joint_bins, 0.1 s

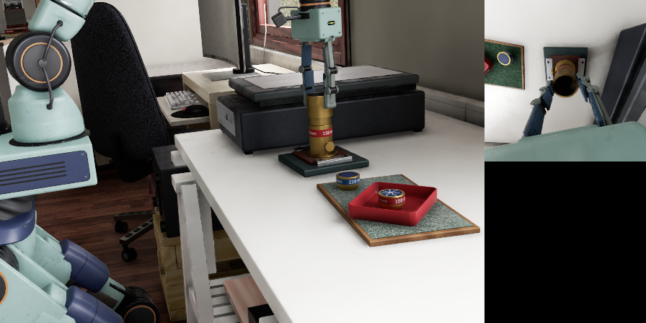R joints -7 34 -16 84 10 63 155, 582 -33 891, 0 0 -100, -26 97 0, 53. Torso joints 246. Base. Camera 39 -1205 1110, 28 92 -26, 95 -31 -7

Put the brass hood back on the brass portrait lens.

128 128 128 128 128 128 127 118 128 128 128 128
